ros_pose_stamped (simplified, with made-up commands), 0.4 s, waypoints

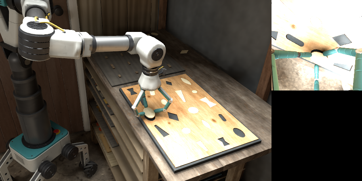R 82 -720 14, 1 3 -100, -58 -82 -3, 42, tips 0 -24 167, 25 14 168, -25 14 168. Base. Camera -651 -1197 716, 67 49 -56, 59 -81 0
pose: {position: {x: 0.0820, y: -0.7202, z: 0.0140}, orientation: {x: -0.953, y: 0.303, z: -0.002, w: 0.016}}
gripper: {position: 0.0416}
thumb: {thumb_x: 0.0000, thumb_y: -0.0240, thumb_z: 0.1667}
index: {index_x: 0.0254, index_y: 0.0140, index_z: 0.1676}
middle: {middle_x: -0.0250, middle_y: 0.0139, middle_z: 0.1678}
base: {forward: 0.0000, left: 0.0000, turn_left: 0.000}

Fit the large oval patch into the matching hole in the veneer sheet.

pose: {position: {x: 0.0840, y: -0.7201, z: 0.0135}, orientation: {x: -0.953, y: 0.303, z: -0.002, w: 0.016}}
gripper: {position: 0.0268}
thumb: {thumb_x: 0.0000, thumb_y: -0.0211, thumb_z: 0.1656}
index: {index_x: 0.0193, index_y: 0.0111, index_z: 0.1654}
middle: {middle_x: -0.0188, middle_y: 0.0118, middle_z: 0.1657}
